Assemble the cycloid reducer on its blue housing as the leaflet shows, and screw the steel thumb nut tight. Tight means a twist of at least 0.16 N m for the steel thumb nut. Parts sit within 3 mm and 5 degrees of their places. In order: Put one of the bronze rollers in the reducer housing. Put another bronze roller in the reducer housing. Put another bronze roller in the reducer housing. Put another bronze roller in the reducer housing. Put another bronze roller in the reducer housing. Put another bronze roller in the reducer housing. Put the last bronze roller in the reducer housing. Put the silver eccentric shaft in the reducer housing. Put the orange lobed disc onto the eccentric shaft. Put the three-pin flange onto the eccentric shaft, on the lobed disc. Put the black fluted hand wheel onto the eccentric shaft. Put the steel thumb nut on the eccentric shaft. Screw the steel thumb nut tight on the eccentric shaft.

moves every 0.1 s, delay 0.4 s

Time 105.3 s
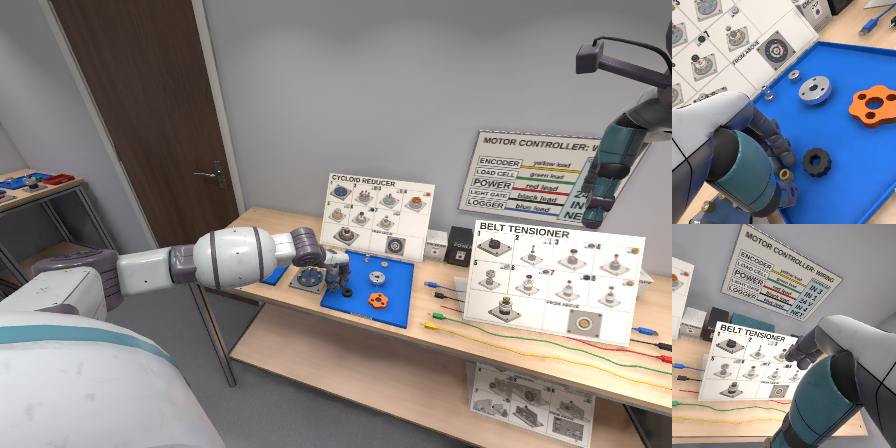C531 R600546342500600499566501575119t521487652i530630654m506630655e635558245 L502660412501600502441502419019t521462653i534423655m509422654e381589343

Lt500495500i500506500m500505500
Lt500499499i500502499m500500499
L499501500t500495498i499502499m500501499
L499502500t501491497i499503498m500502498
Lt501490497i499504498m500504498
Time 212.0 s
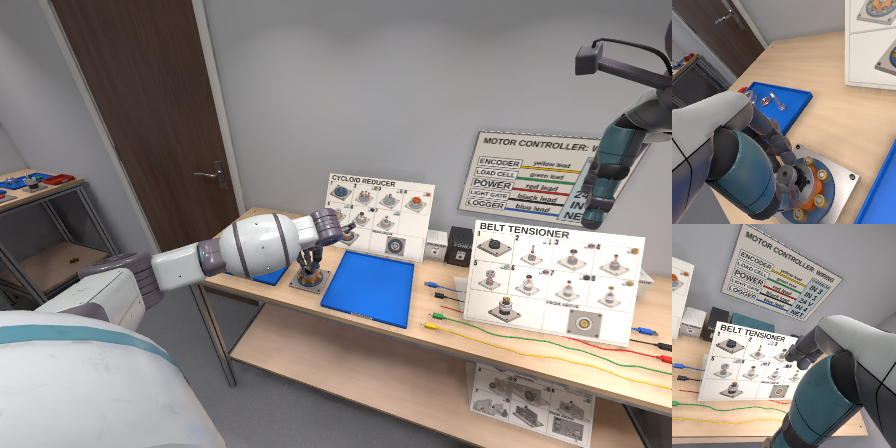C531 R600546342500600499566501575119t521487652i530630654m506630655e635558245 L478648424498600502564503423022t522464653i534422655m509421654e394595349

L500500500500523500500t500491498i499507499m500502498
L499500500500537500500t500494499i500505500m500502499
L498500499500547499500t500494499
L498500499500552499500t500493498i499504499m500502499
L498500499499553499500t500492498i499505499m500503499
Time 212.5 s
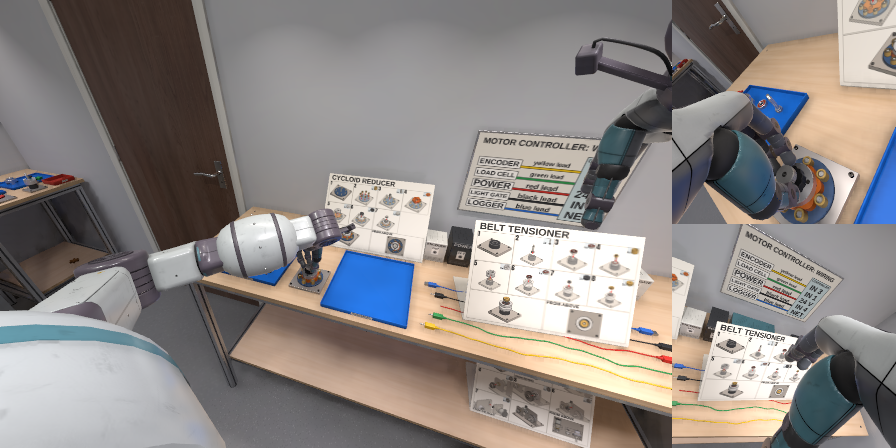C531 R600547342500600499566501575119t521487652i530630654m506630655e635558245 L478648424498600502557503418019t522463653i534423654m509424655e393594348

L498500500499550499500t500491498i499506498m500504498
L498500500499542498500t500491498i499507498m500505498
L499500500500533498500
L499500500500529498500i498507498
L499500500499528498500
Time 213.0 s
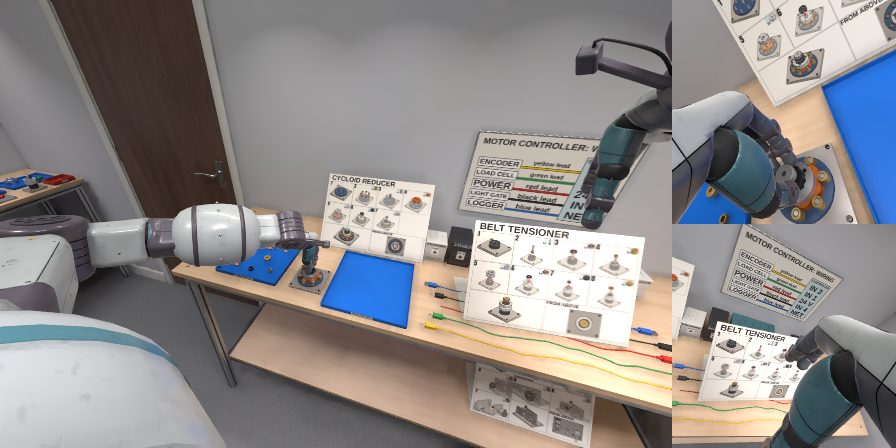C531 R600546342500600499566501575119t521487652i530630654m506630655e635558245 L478649424498600503479502402017t522461653i534424655m509424654e375570344

L498500501499527499500
L499500501499525499500
L499500501500525499500
L499500501500525499500
L499500501500526500500
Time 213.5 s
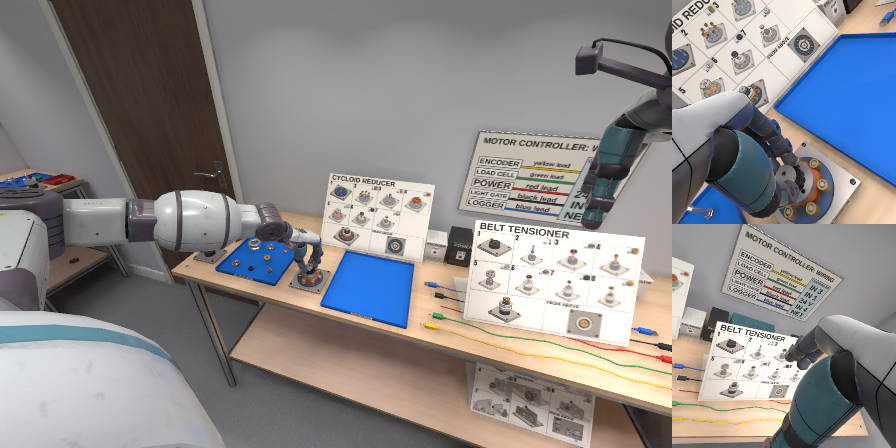C531 R600546342500600499566501575119t521487652i530630654m506630655e635558245 L478649424501600502429502429017t522461653i534424655m509424654e370556342

L499500501499530500500
L499500501499534500500
L500500501499537500500
L500500501499542501500
L500500501499548501500
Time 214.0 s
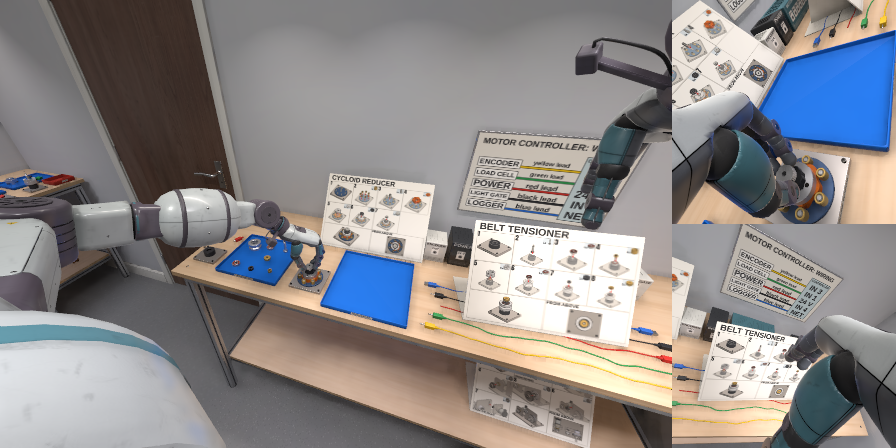C531 R600546342500600499566501575119t521487652i530630654m506630655e635558245 L478649424502600502406503467017t522461653i534424655m509424654e371561343

L500500501499552501500e557535526
L501500501500554501500
L501500501500553502500
L501500501499546502500
L501499501499534503500
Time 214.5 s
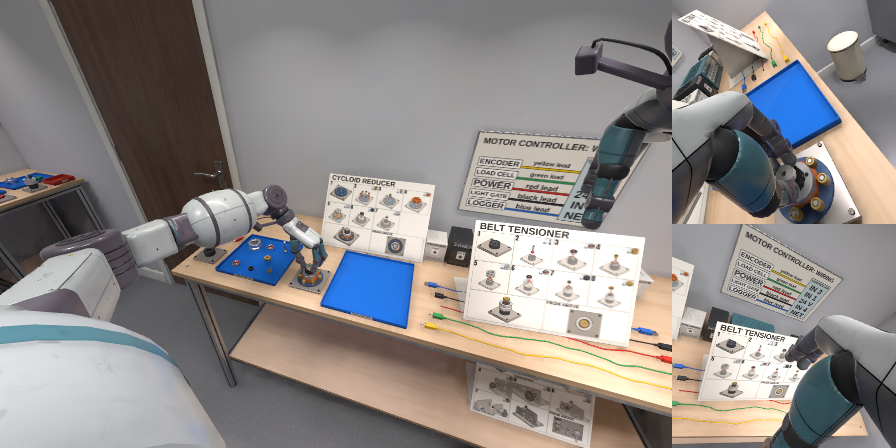C531 R600546342500600499566501575119t521487652i530630654m506630655e635558245 L478649424504600499407503537017t522461653i534424655m509424654e385582349

L500500501499519502500
L500500500500507502500
hold
hold
L500500501500498501500t499492498m500503499
